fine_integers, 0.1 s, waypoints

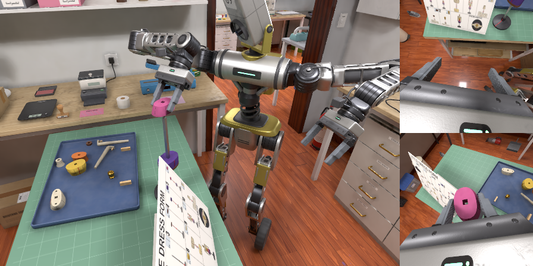R 501 -132 385, 70 -5 -71, -8 -100 0, 54. L 369 322 284, 50 -42 -76, -77 -62 -16, 110. Base. Camera 1057 302 751, -73 -40 -56, -48 88 0
50148,-13228,38467,28783,-1153,11812,5393,36898,32187,28419,25021,-12815,10120,11000,0,0,0

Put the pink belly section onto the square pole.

50587,-12990,35967,28723,-1198,11862,4907,36953,32115,28517,24996,-12992,10020,11000,-1,-1,-1
